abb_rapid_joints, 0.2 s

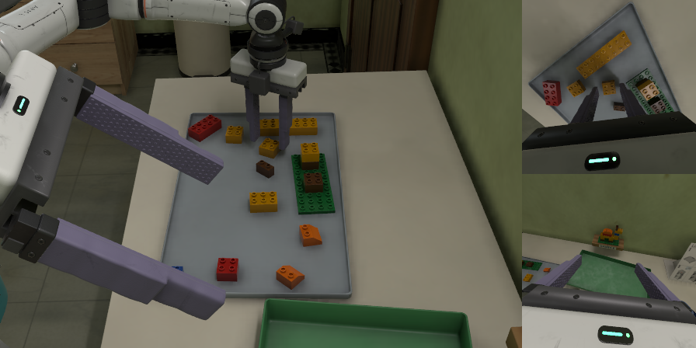R joints 136 35 -84 116 -92 87 -106, 458 -74 439, 77 14 -62, 17 -98 0, 128. L joints 81 78 -86 76 89 -85 68, 429 571 40, 0 0 -100, 94 -34 0, 50. Torso joints 295. Base. Camera 551 -408 774, -11 76 -64, 99 12 -3
T_ROB_R: MoveAbsJ [135.5,34.7,-83.6,115.5,-91.6,87.1,-105.8], vmax, fine, tool0;
T_ROB_R: g_MoveTo 128.0;
T_ROB_L: MoveAbsJ [80.6,78.2,-85.9,76.1,89.4,-84.8,68.1], vmax, fine, tool0;
T_ROB_L: g_MoveTo 50.4;
Set_torso [294.6];
Set_base [0.0,0.0,0.0];

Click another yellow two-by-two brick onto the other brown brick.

T_ROB_L: MoveAbsJ [78.9,77.8,-86.3,75.7,89.5,-82.7,68.0], vmax, fine, tool0;
T_ROB_L: g_MoveTo 21.4;
Set_base [-0.1,0.0,0.0];
